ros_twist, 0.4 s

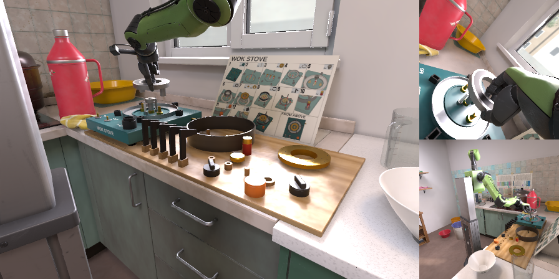R 440 -443 980, 21 -21 -95, 89 -36 27, 23, tips 14 29 124, 24 66 126, 5 67 126, -10 44 55. Base. Camera -389 -130 1097, 78 -52 -35, -56 -83 -2

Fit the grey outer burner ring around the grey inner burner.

twist: {linear: {x: 0.006, y: 0.005, z: -0.008}, angular: {x: 0.01, y: 0.02, z: -0.04}}
gripper: {position: 0.008}
thumb: {thumb_x: 0.000, thumb_y: 0.000, thumb_z: 0.000}
index: {index_x: 0.000, index_y: 0.000, index_z: 0.000}
middle: {middle_x: 0.000, middle_y: 0.000, middle_z: 0.000}
ring: {ring_x: 0.000, ring_y: 0.000, ring_z: 0.000}
cmd_vel: {linear: {x: 0.000, y: 0.000}, angular: {z: -0.004}}
